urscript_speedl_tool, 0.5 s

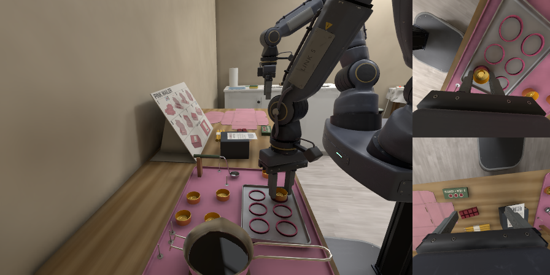R 259 145 905, 0 100 0, -20 0 -98, 110. L 182 331 464, 0 100 0, -97 0 -25, 35. Base. Camera 361, -2 35 94, 100 5 0

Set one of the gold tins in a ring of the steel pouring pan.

speedl(in_tool([0.000, 0.000, 0.000, 0.00, 0.00, 0.00]), a=5) # right
rq_move(0) # right
speedl(in_tool([-0.001, 0.001, 0.005, 0.00, 0.00, 0.00]), a=5) # left
rq_move(150) # left
set_base([0.000, 0.000, 0.000])
